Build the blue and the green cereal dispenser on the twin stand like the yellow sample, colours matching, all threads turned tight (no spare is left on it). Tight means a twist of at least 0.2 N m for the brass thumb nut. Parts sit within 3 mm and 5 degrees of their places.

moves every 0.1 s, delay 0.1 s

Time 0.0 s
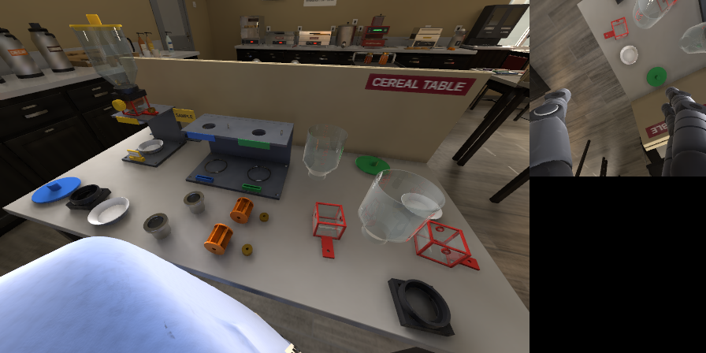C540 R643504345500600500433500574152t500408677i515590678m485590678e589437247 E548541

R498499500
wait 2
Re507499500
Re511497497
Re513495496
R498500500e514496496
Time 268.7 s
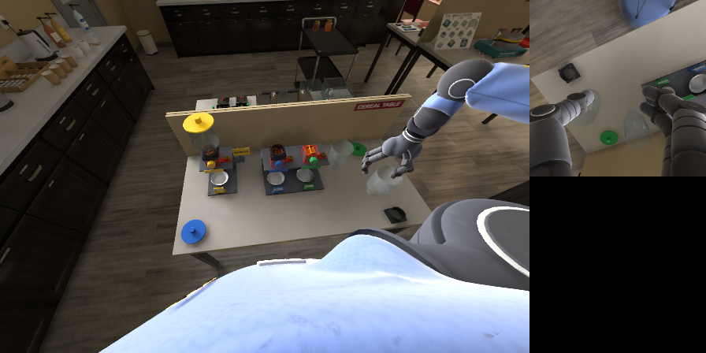C555 R613649357499600500406499533080t500448677i515550678m485550678e688549283 E485556

B480481461
B489488477
hold
hold
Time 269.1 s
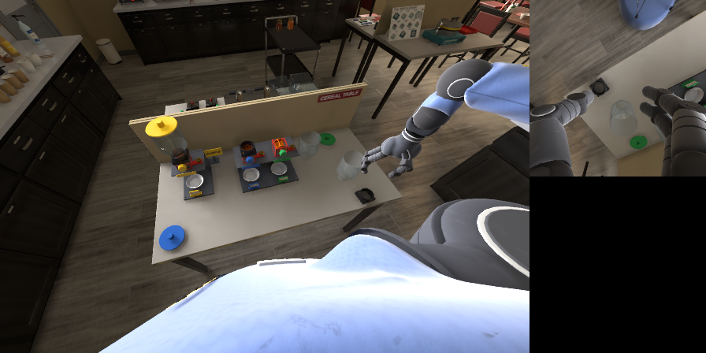C555 R613649358499600501406499533080t500448677i515550678m485550678e687549285 E485556

hold
hold
hold
hold
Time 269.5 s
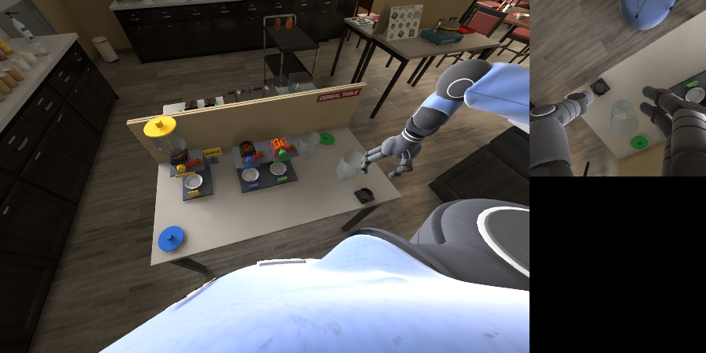C555 R614649358499600500405499533080t500448677i515550678m485550678e689549283 E485556

hold
hold
R503506502t500498500i500503500m500503500
R508515504t500490500i500510500m500510500
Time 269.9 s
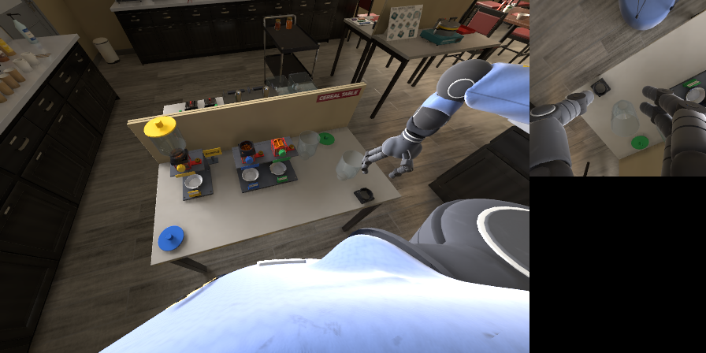C555 R614650358499600500405499533080t500448677i515550678m485550678e689549283 E485556

R514527505
R517537507501499500500
R520545509
R521546510501499500500
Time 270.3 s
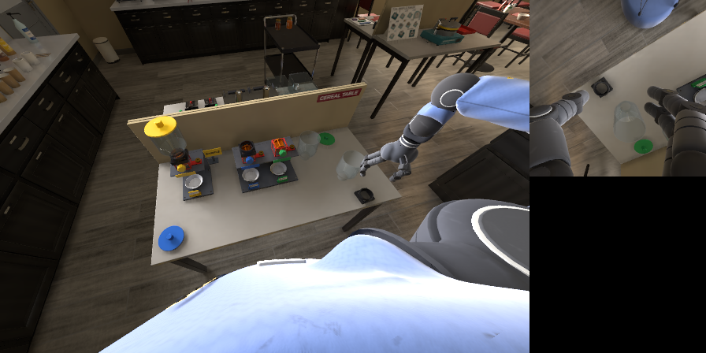C555 R619661360499600499405499532098t500439677i515559678m485559678e689549283 E485556

R521547511501499499500
R521547511501499499500
R523546511501499499500
R524545512501498500500
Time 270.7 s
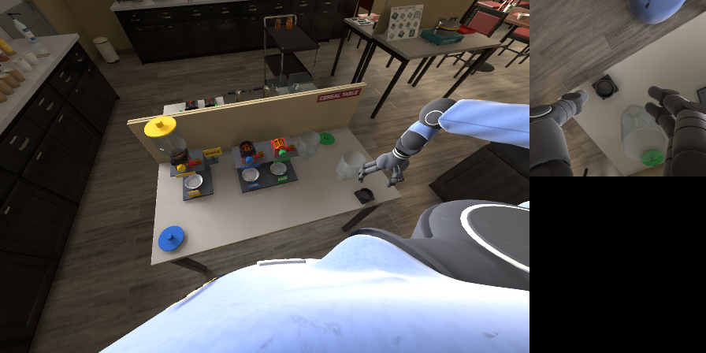C555 R630684366500600499405500531099t500438677i515560678m485560678e687552289 E485556

R524545513
R523545513502499499500
R520545511502499499500
R515542509
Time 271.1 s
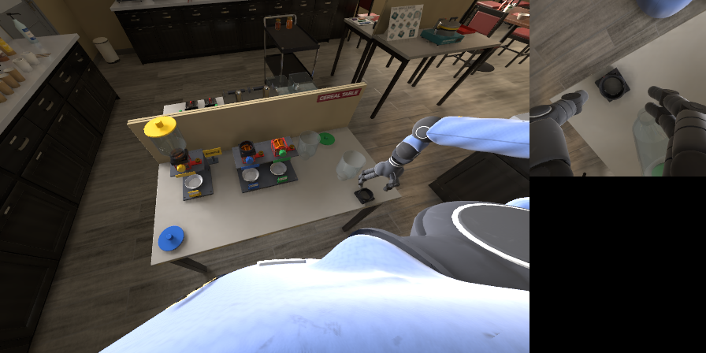C555 R639702371500600499404500529099t500438677i515560678m485560678e686556295 E485556

R509533505
R503522502
R500510500
hold
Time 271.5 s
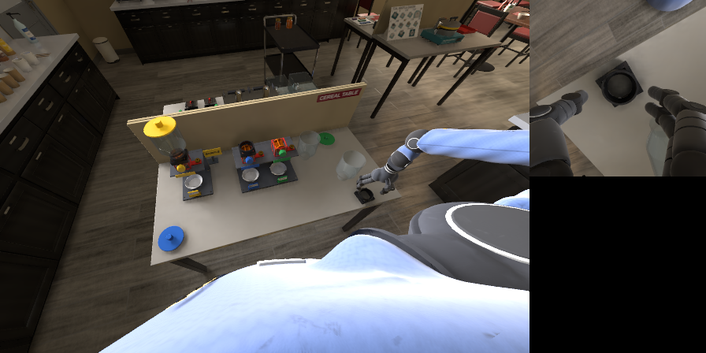C555 R644717374500600499404500528099t500438677i515560678m485560678e683561300 E485556

R499498499
hold
R499500499t500506500i500496500m500496500
R497507498t500514500i500488500m500488500
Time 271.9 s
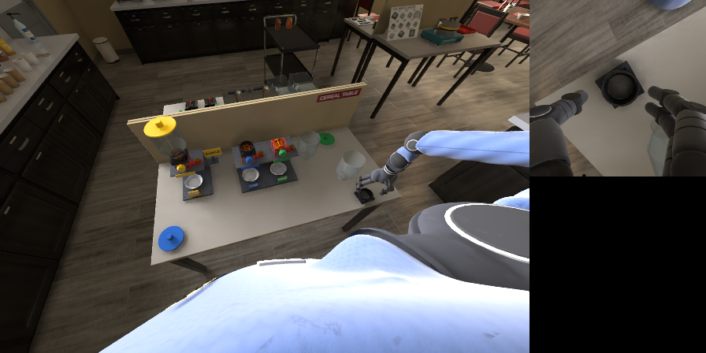C555 R644718374500600500404500528099t500438677i515560678m485560678e684562301 E485556

R495515497m500488500
R496518498t500508500i500488500m500488500
R498516498t500509500i500488500m500488500
R500508499t500502500i500498500m500498500
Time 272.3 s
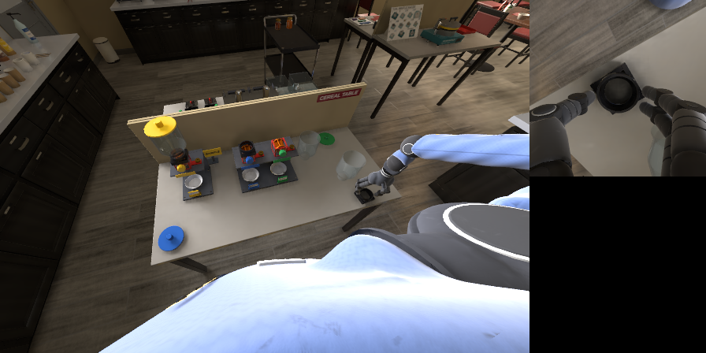C555 R642724374500600500404500528075t500451677i515549678m485548678e682564303 E485556

Rt500509499i500494499m500495499
R499500499t500517497i500488498m500490499
Rt500522495i500483497m500485497
Rm500486498
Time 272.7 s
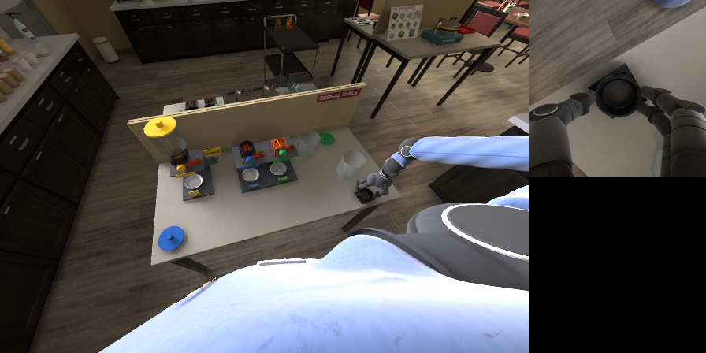C555 R643726374500600500404500528068t500454676i515545678m485544678e682565304 E485556

Rt500523495i500481497m500483497
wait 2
R496490499
R491480499
R479471499
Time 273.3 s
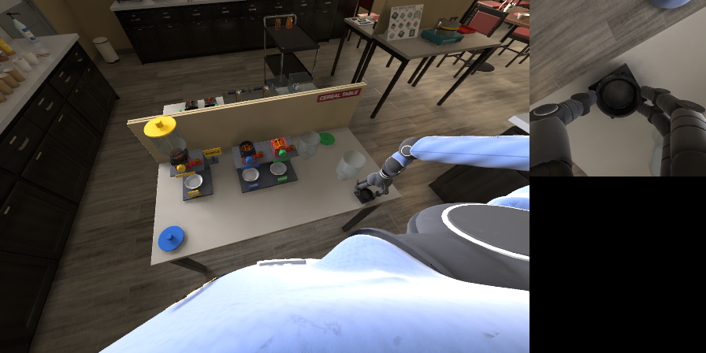C555 R642724373500600500404500529067t500455676i515545678m485543677e682565303 E485556

R468466498
R460463499
R457463500
R455464502
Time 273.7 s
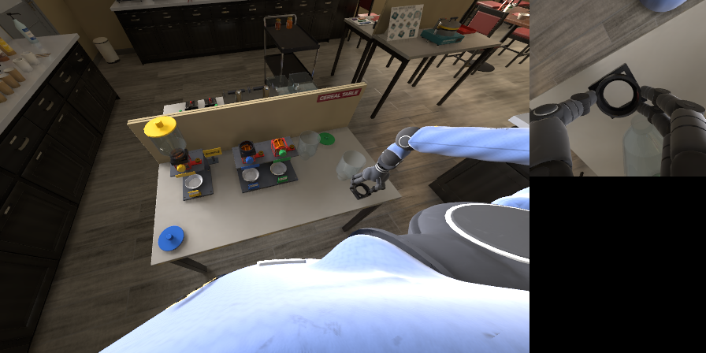C555 R628710374500600501404500529067t500455676i515545678m485543677e683562302 E485556

R456466503499501500500e494502517
R456465505
R452462508499501500500
R453463509499501500500
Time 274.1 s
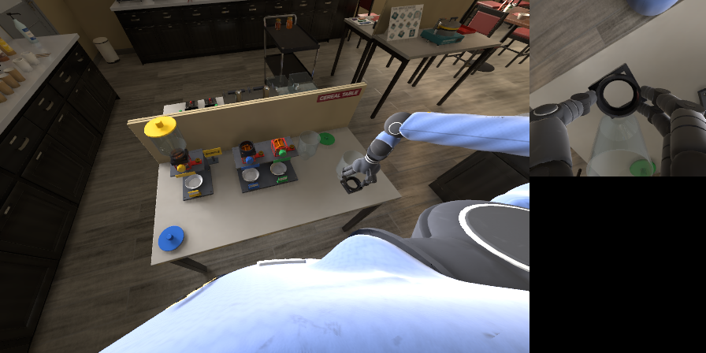C555 R610695376500600501404500529067t500455676i515545678m485543677e681562307 E485556

R456466511499501500500
R457466513499502500500
R456467516
R456469518500501500500
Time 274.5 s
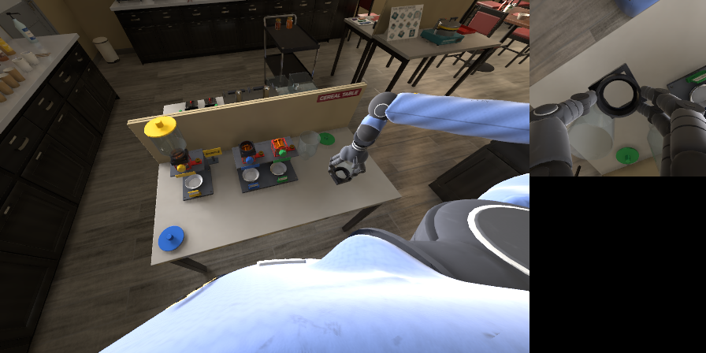C555 R592682381500600500405500532067t500455676i515545678m485543677e676565319 E485556

R456470519500501500500e477503537
R460474518e476501536
R462477518499501500500e477497534
R462479519500502500500e474488536
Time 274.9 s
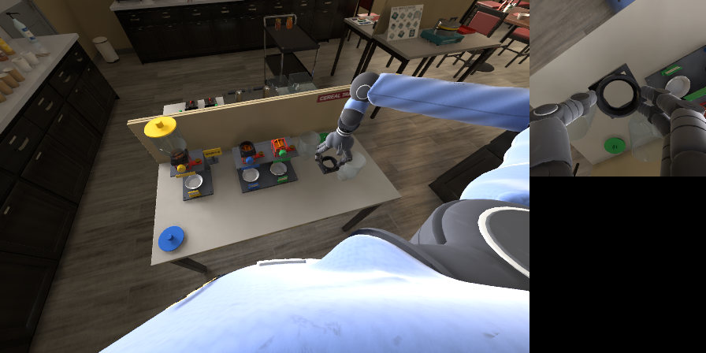C555 R575671389500600500406500533067t500455676i515545678m485543677e666567334 E485556

R459478522e470481539
R455479525500501500500e465483541
R453482525e463484540
R453485526500501500500e461477539
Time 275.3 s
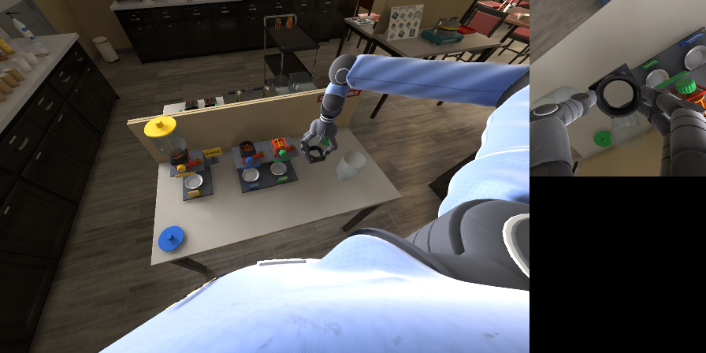C555 R557662399500600500406500535067t500455676i515545678m485543677e653560351 E485556

R454487526e459469536
R453488527e455461535
R453492526e451460533
R454496526e451464529
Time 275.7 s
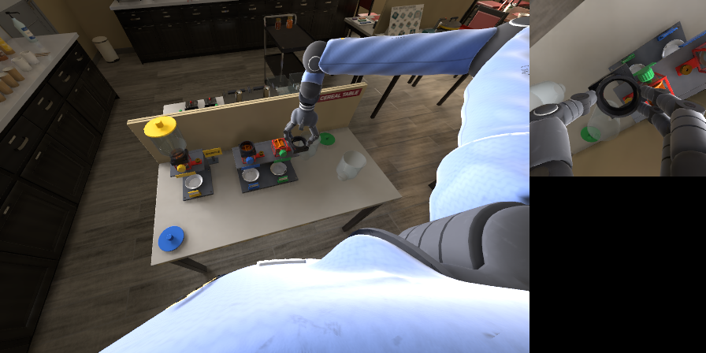C555 R538658411500600499407501536067t500455676i515545678m485543677e635547367 E485556

R456500525e454479525
R465504520e464496519
R478509513e478506512
R489509505
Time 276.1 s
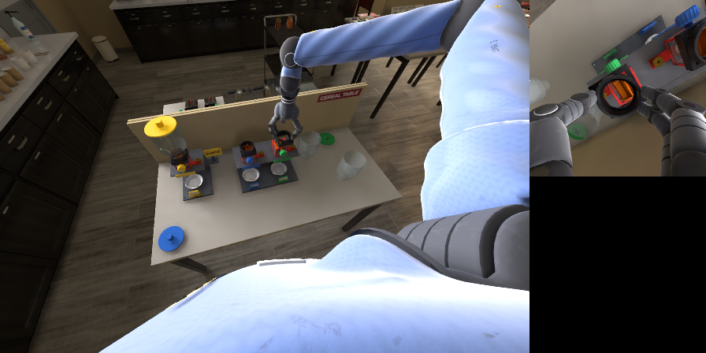C555 R522659421501600499407501536067t500455676i515545678m485543677e615537378 E485556

R496504500
hold
R499498498
hold
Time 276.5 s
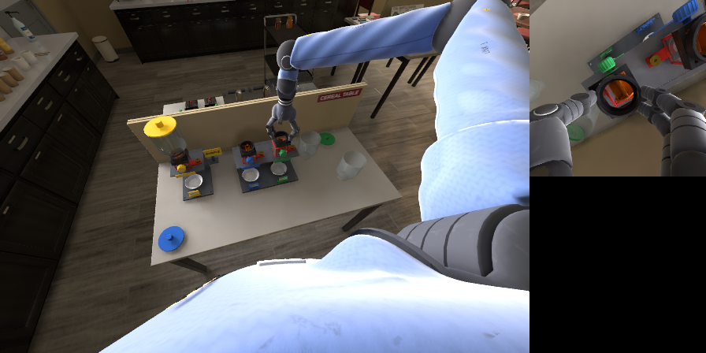C555 R520661422500600500407500536067t500455676i515545678m485543677e612538380 E485556

hold
hold
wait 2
R501498498
hold
